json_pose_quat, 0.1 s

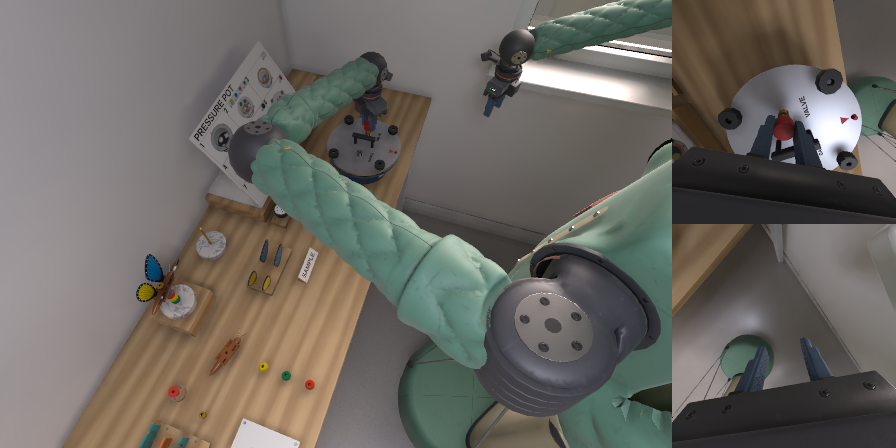R 587 -445 177, 0 1 -100, 13 -99 -1, 45. L 803 -129 144, 0 0 -100, -100 3 0, 26. Base. Camera 126 475 1073, 42 -28 -86, -61 -79 -4
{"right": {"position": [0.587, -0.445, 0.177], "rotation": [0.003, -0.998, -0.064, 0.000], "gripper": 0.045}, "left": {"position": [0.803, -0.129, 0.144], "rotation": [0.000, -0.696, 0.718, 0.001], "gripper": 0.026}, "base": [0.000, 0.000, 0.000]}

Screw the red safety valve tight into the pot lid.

{"left": {"position": [0.803, -0.130, 0.142], "rotation": [0.000, -0.503, 0.864, 0.002], "gripper": 0.001}}
